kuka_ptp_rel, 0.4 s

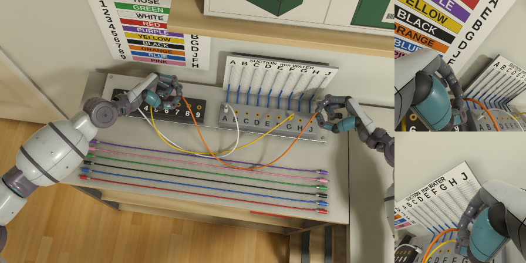R joints 106 54 -68 70 138 -42 9, 941 -294 139, -1 92 -39, 100 2 0, 0, tips 22 49 134, 28 66 136, 9 56 78. L joints 112 49 -80 84 122 -24 32, 931 126 137, 1 -91 -41, -100 -1 0, 0, tips 23 -48 134, 29 -65 136, 9 -56 79. Torso joints 292. Base. Camera 478 -9 1094, 34 6 -94, 16 -99 -1

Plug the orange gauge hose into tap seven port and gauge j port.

R: PTP_REL {A1 -0.02, A2 -0.02, A3 0.02, A4 -0.06, A5 0.03, A6 -0.03, A7 -0.04}
L: PTP_REL {A1 1.63, A2 -0.41, A3 -2.50, A4 -0.23, A5 -2.33, A6 -0.31, A7 2.35}
L: GRIP(0.5)
L: SET_middle({middle_x 0.0, middle_y 0.0, middle_z -1.2})
